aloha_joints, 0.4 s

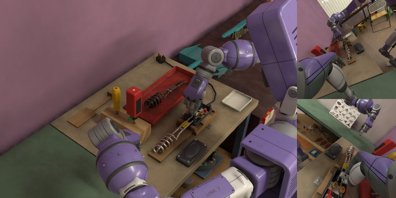R joints 107 45 -76 105 104 -66 -39, 469 -61 921, 1 1 -100, -5 100 1, 2, tips 15 35 124, 16 58 125, 7 45 63, -10 43 55. L joints 115 82 -76 102 122 -78 -58, 435 324 984, 1 0 -100, -23 97 0, 66, tips 15 8 124, 16 -102 125, 6 -43 74, -10 -40 66. Torso joints 373. Base. Camera -154 909 1926, 51 -57 -64, -74 -68 2
[2.012, 1.437, -1.331, 1.781, 2.132, -1.358, -1.019, 0.69, 0.015, 0.008, 0.124, 0.016, -0.102, 0.125, 0.006, -0.043, 0.074, -0.010, -0.040, 0.066, 1.864, 0.784, -1.319, 1.825, 1.811, -1.158, -0.673, 0.02, 0.015, 0.035, 0.124, 0.016, 0.058, 0.125, 0.007, 0.045, 0.063, -0.010, 0.043, 0.055, 0.373, 0.000, 0.000, 0.000]

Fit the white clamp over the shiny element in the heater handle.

[2.012, 1.436, -1.331, 1.782, 2.131, -1.359, -1.018, 0.68, 0.015, 0.008, 0.124, 0.016, -0.102, 0.125, 0.006, -0.044, 0.074, -0.010, -0.040, 0.066, 1.856, 0.794, -1.321, 1.838, 1.797, -1.145, -0.667, 0.00, 0.017, 0.053, 0.118, 0.019, 0.041, 0.119, 0.007, 0.045, 0.063, -0.010, 0.043, 0.056, 0.373, 0.000, 0.000, 0.000]
